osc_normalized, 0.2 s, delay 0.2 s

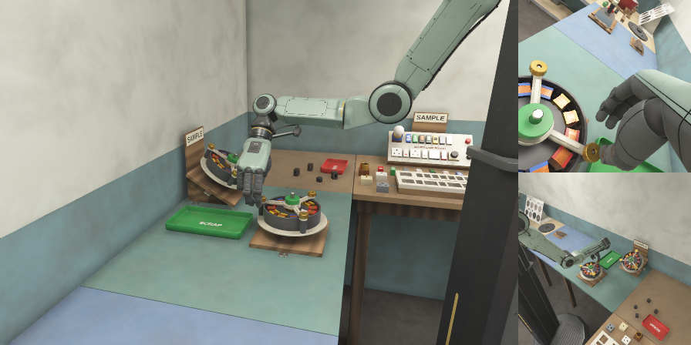R 240 500 122, 1 1 -100, -89 45 0, 29, tips 4 31 147, 30 80 150, 8 79 150, -13 48 80. Base. Camera -690 607 512, 94 -11 -32, -12 -99 0

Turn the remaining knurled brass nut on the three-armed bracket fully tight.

[0.168, -0.089, 0.002, 0.000, 0.000, 0.000, 0.48, 0.043, 0.001, 0.006, 0.000, 0.000, 0.000, 0.000, 0.000, 0.000, 0.000, 0.000, 0.000, 0.000, 0.000, 0.000]
